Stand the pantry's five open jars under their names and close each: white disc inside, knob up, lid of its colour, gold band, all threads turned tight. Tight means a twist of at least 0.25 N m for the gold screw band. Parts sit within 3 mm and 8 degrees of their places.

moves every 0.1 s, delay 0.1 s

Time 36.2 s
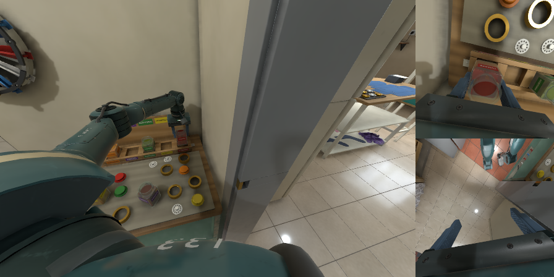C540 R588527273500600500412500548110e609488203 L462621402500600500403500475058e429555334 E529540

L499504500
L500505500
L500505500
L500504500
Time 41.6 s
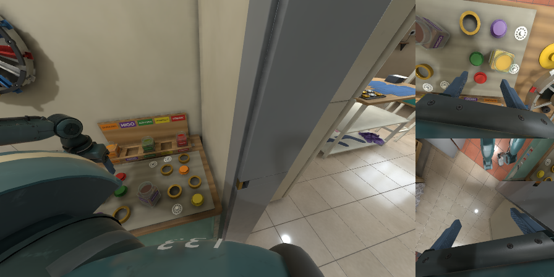C540 R588527273500600500412500548110e609488203 L395611329500600500401500489073e374524264 E529540

L487508485
L494505494
hold
hold
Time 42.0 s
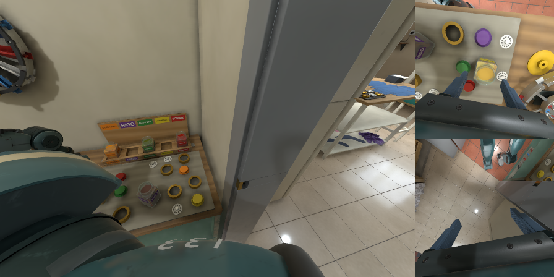C540 R588527273500600500412500548110e609488203 L389614321500600500401500490073e375522256 E529540

hold
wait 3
L500508501
L500515501
L499518501
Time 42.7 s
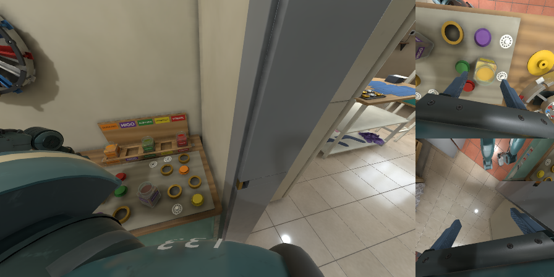C540 R588527273500600500412500548110e609488203 L388615321500600500401500490073e375522258 E529540

L499518500
L500517500
L500517500
L500516500
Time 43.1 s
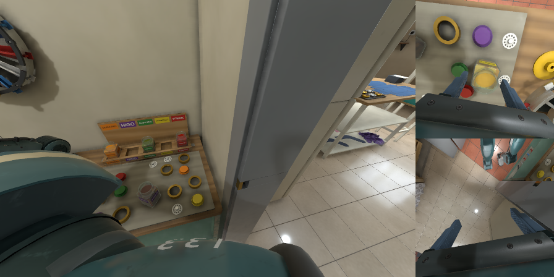C540 R588527273500600500412500548110e609488203 L388624321500600500401500490073e374524262 E529540

L500514500
L500508500
hold
hold
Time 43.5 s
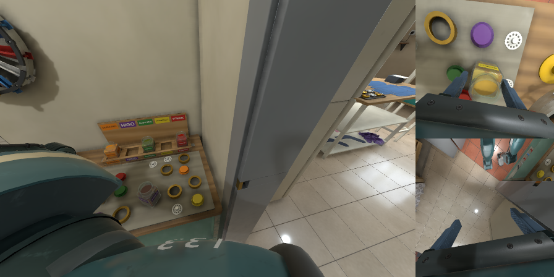C540 R588527273500600500412500548110e609488203 L388629321500600500401500490073e374525265 E529540

hold
L500500500500500500460
L500500500500500500460
L500500500500500500460
L500500500500500500460
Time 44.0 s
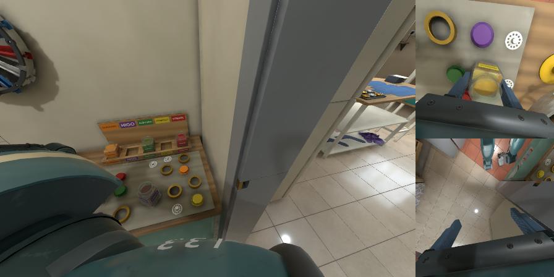C540 R588527273500600500412500548110e609488203 L388629321500600500401500490059e374525265 E529540

L500500500500500500490
L500500500500500500490
L502494503500499500490
L506484507e500500496
L513477518e500503503
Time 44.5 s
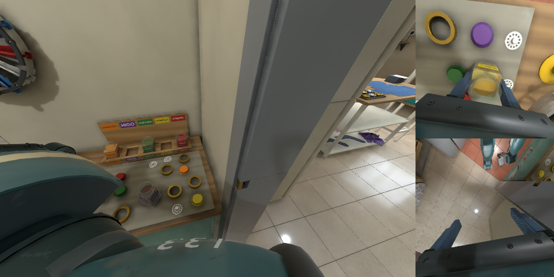C540 R588527273500600500412500548110e609488203 L388629321500600500401500490058e374525265 E529540

L522475532500499500500e500508516
L529477542500498500500
L531481546500497500500
L533482548
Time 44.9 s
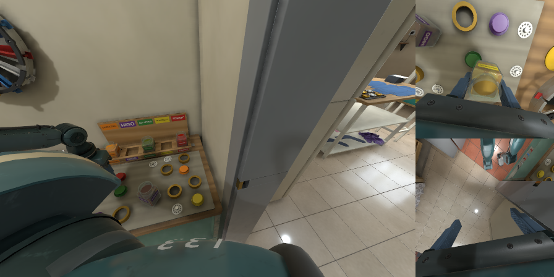C540 R588527273500600500412500548110e609488203 L397618334500600500401500488058e374528272 E529540

L534483548501498500500
L533483548501497500500
L533483548
L534483548500498500500
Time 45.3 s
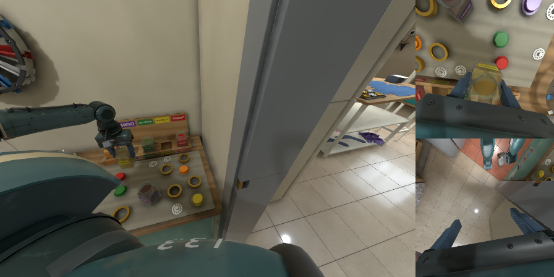C540 R588527273500600500412500548110e609488203 L412611355500600500401500483058e379536291 E529540

L534483548500497500500
L533484548501497500500e532514544
L532485547501498500500e536508541
L530493543501498500500
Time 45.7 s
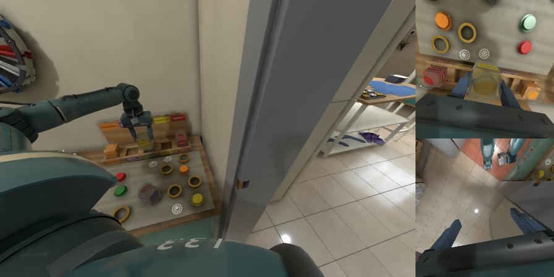C540 R588527273500600500412500548110e609488203 L427604377500600499402500480058e391544311 E529540

L526507536
L519523527501499500500
L511538518501498500500
L505541510
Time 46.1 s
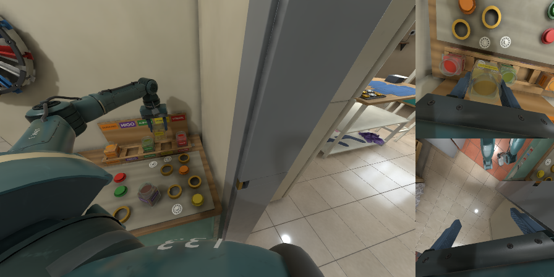C540 R588527273500600500412500548110e609488203 L438607393500600499403500477058e406548325 E529540

L502532504
L500519501
hold
hold
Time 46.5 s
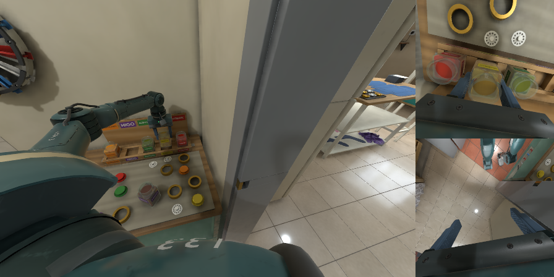C540 R588527273500600500412500548110e609488203 L440620396500600500403500476058e412553327 E529540

L499499499
hold
hold
hold
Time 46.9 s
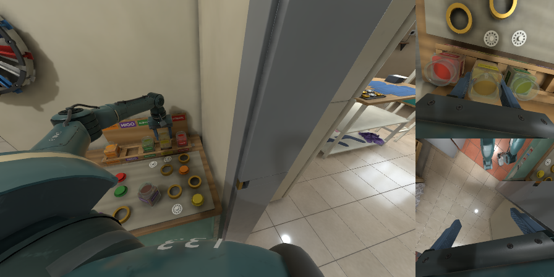C540 R588527273500600500412500548110e609488203 L440621396500600500403500476058e411554327 E529540

hold
L499500500
L499502500500499500500
L500504500
L500504500
L500504500
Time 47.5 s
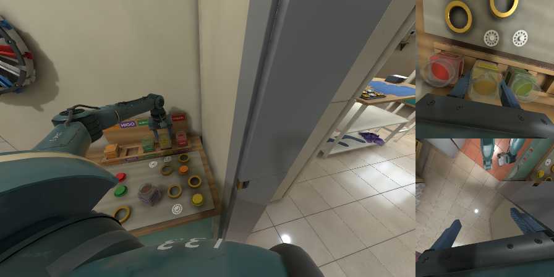C540 R588527273500600500412500548110e609488203 L440623396500600500403500475058e412554327 E529540

L500505500
L500505500
L500504500
L500504500
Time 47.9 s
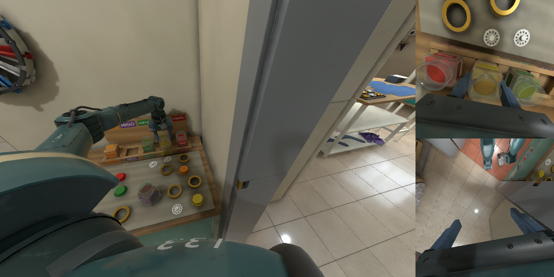C540 R588527273500600500412500548110e609488203 L439626396500600500403500475058e412555327 E529540

L500504500
L500504499
L500504499
L500504500
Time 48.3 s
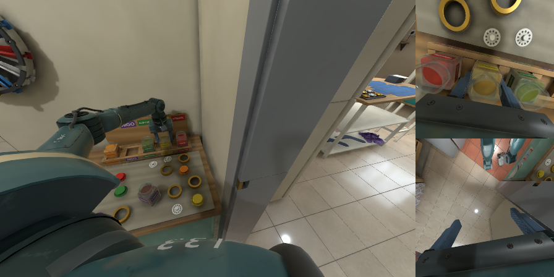C540 R588527273500600500412500548110e609488203 L439628396500600500403500475058e413556327 E529540

L500505500
L501504500
hold
hold
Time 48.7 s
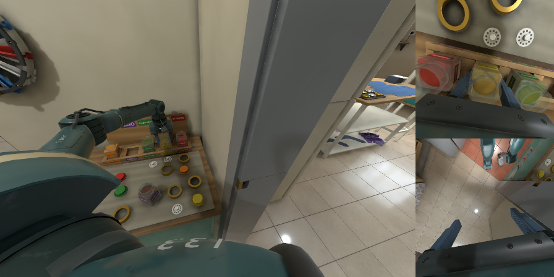C540 R588527273500600500412500548110e609488204 L439629396500600500403500475058e413557328 E529540

L500500501
hold
hold
hold
L500499500
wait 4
L500500500500500500515
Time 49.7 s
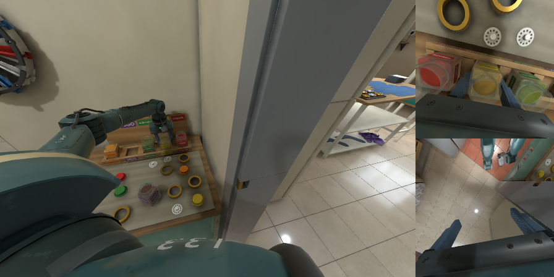C540 R588527273500600500412500548110e609488203 L439629396500600500403500475058e413557327 E529540

hold
hold
hold
L500493500500501500500
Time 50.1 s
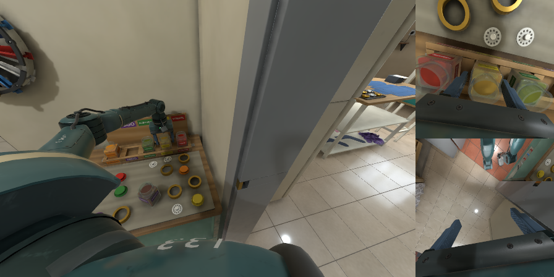C540 R588527273500600500412500548110e609488203 L439629396500600500403500475073e413557327 E529540

L500479499500503500500
L500467494500505500500
L501463486500508500500
L501467473500510500500
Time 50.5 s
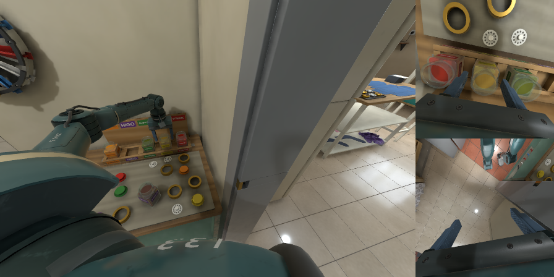C540 R588527273500600500412500548110e609488203 L439621395500600500402500479073e410554326 E529540

L500477459499511500500
L500488448499511500500
L501497442499512500500
L501501439499512500500
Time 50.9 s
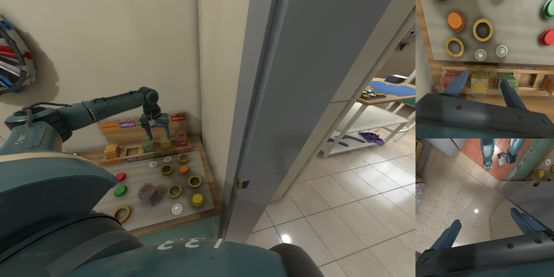C540 R588527273500600500412500548110e609488203 L440610379500600501400500496073e397548317 E529540

L501502439499512500500
L501502438499513500500
L501502438499513499500
L501503438499512499500
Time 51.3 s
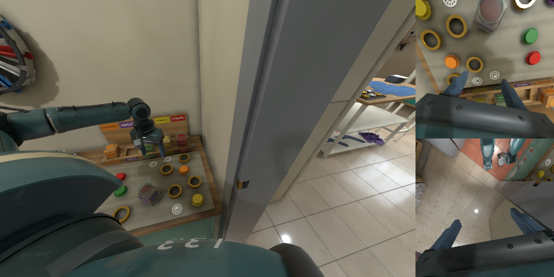C540 R588527273500600500412500548110e609488203 L440610352499600501401499515073e385541303 E529540

L501504441499512500500e486487472
L501506450499510500500
L501509465499507500500
L500508481
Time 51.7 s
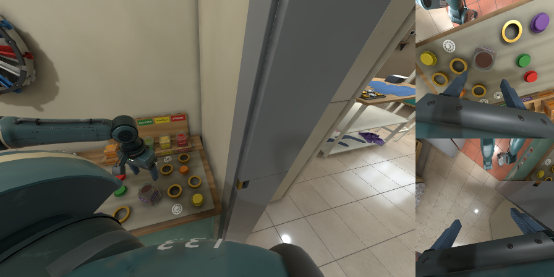C540 R588527273500600500412500548110e609488204 L441612327500600501405500532073e378535290 E529540

L500504493499501500500
hold
hold
hold
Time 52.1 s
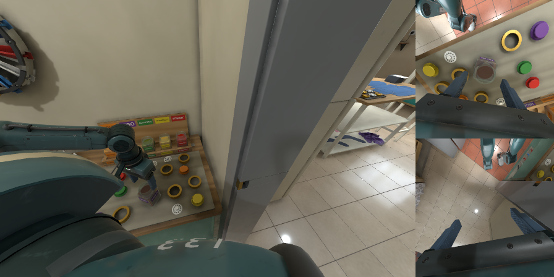C540 R588527273500600500412500548110e609488203 L441614322500600500406500535073e378534289 E529540

L500500500
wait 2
L500508499
L499516498
L499518499
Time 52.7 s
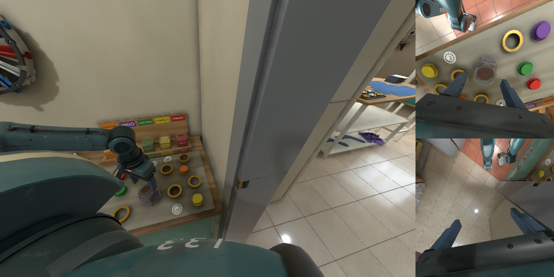C540 R588527273500600500412500548110e609488203 L441616321500600500406500535073e378534289 E529540

L500517499500499500500
L500517500
L500518500
L500517500
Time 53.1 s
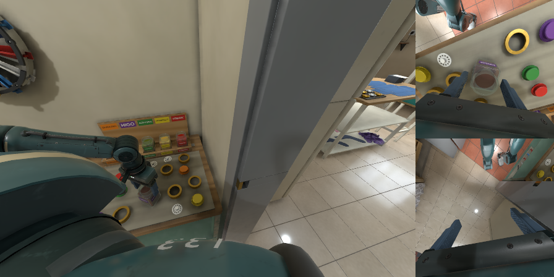C540 R588527273500600500412500548110e609488203 L441624321500600500406500534073e379536292 E529540

L500515500
L500508500
hold
hold
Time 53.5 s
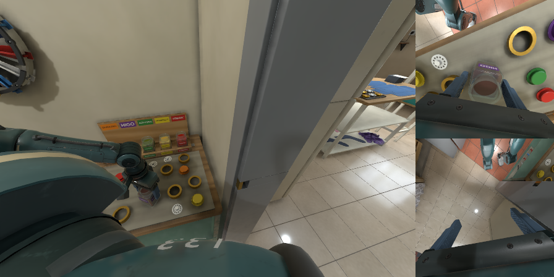C540 R588527273500600500412500548110e609488203 L441629321500600500406500534073e380538295 E529540

L500500500500500500460
L500500500500500500460
L500500500500500500460
L500500500500500500460
L500500500500500499490
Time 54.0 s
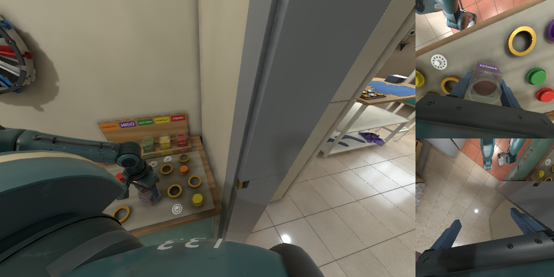C540 R588527273500600500412500548110e609488203 L441629321500600500406500534058e380537295 E529540

L500500500500500500490
L500498500501500500490
L498491504
L494483510500498500500
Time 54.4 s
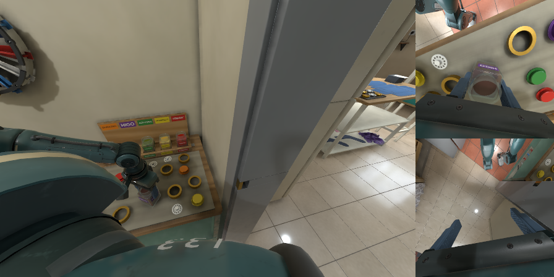C540 R588527273500600500412500548110e609488203 L440629321500600500406500534058e380537294 E529540

L485482522500494500500
L476485534500491500500
L471490541500489500500
L469494544500488500500
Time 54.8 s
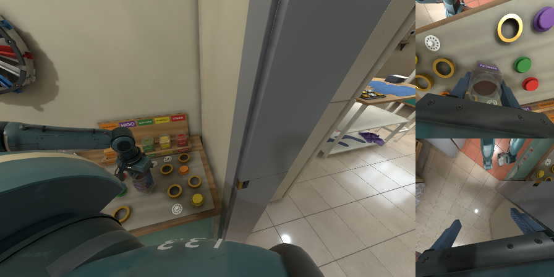C540 R588527273500600500412500548110e609488203 L433622333500600500403500524058e379534291 E529540

L469496546500487500500
L469496545501487501500
L469496546501487501500
L469496545500488500500
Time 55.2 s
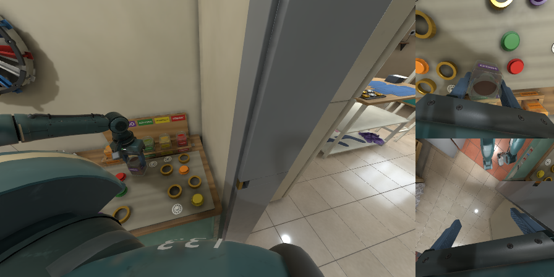C540 R588527273500600500412500548110e609488203 L418620353500600500400500505058e380536294 E529540

L469496545500488500500
L468496545501487501500
L469497544501488501500
L472499542501489500500
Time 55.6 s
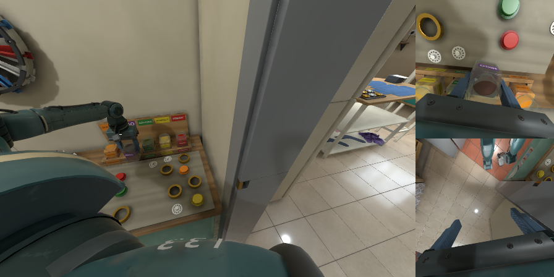C540 R588527273500600500412500548110e609488203 L404619373500600500401500486058e384541302 E529540

L479503531501492500500e516510521
L486506519500496501500
L494503509501498501500
L499501502
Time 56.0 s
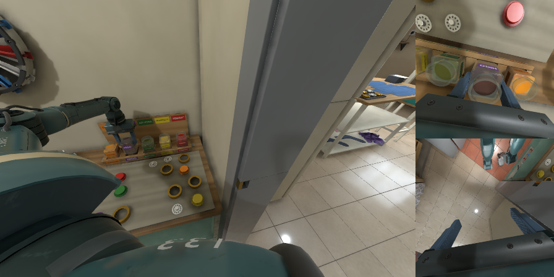C540 R588527273500600500412500548110e609488203 L396621385501600500403501476058e391547311 E529540

hold
hold
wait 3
L500500500
L499502500
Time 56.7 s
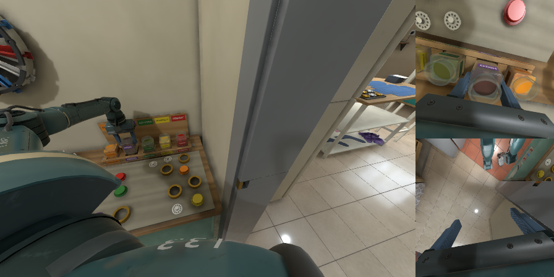C540 R588527273500600500412500548110e609488203 L396621385500600501403500475058e392547312 E529540

L499504500
L500505500
L500504500
L500504500
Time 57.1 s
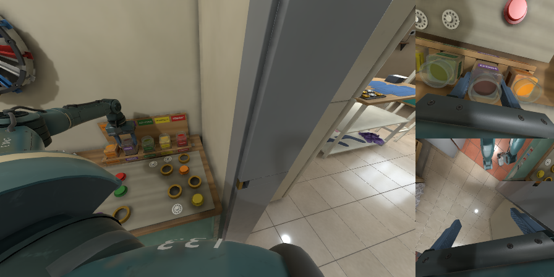C540 R588527273500600500412500548110e609488203 L396623385500600500403501475058e392547312 E529540

L500504500
L500505500
L500505500
L501504500
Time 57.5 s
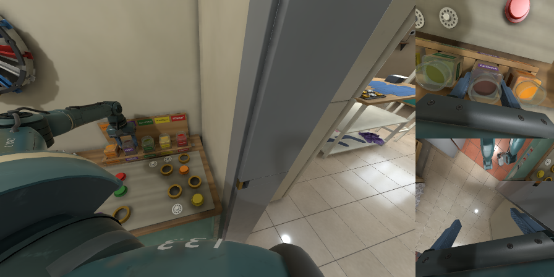C540 R588527273500600500412500548110e609488203 L396626385500600500403500475058e393548313 E529540

L500504500
L500504500
L500504499
L500504499
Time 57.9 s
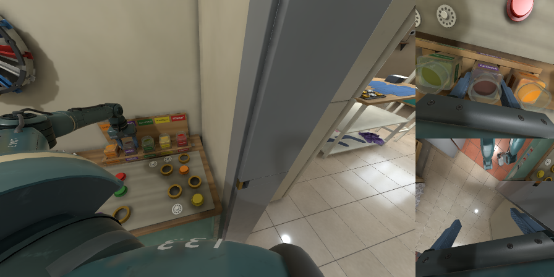C540 R588527273500600500412500548110e609488203 L396628385500600501403501475058e393549313 E529540

L500503500
hold
hold
L500500500500500500500
hold
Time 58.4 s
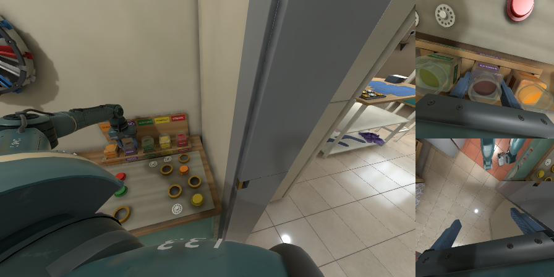C540 R588527273500600500412500548110e609488203 L396629385500600500403500475058e394550314 E529540

hold
hold
L500499500
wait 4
L500500500500500500515
hold
hold
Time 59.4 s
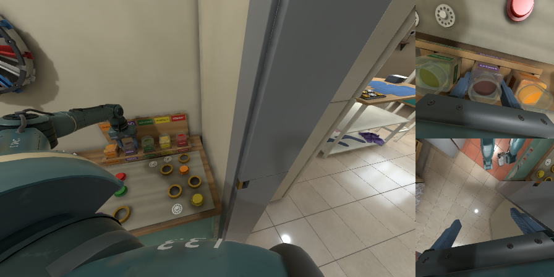C540 R588527273500600500412500548110e609488203 L396629385500600500403500475061e394550313 E529540

hold
L500492500500497500500
L500478500501493500500
L500467498501488500500
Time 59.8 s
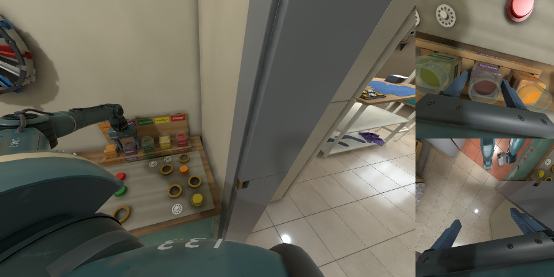C540 R588527273500600500412500548110e609488203 L396628385500600500404500473073e393549313 E529540

L497460493500482500500
L493466485499479500500
L488480474500479500500
L484495463500477500500
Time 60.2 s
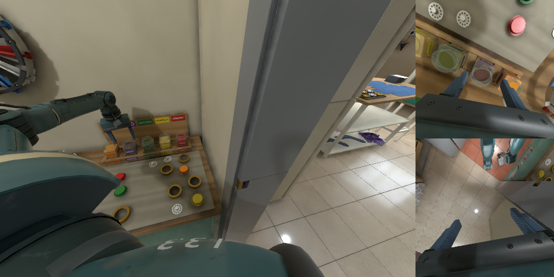C540 R588527273500600500412500548110e609488203 L394613382500600500413500451073e388544307 E529540

L480509454500474500500
L478517450500471500500
L478519449500470500500e485482461
L478520447500469499500e488483462
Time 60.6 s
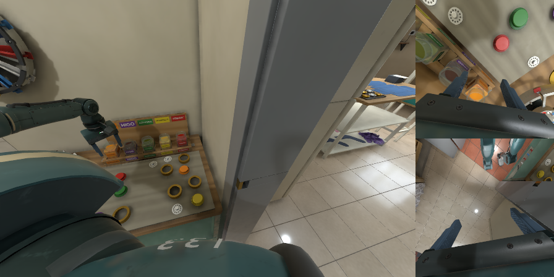C540 R588527273500600500412500548110e609488203 L386615363500600501439500421073e379535291 E529540

L478520448500470499500
L477521448499470500500
L479521450499471500500
L483520459500476500500
